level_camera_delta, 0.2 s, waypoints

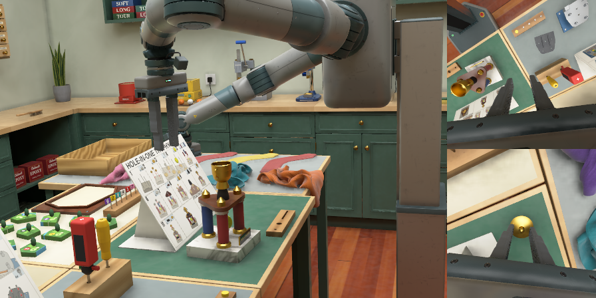R -176 604 2043, 1 100 0, 76 -1 65, 36. L -155 274 1315, 0 100 0, -65 0 -76, 39. Base. Camera 642, -1 22 98, 100 6 0

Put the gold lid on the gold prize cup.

R500504500500500501500 L500500500 B500500500
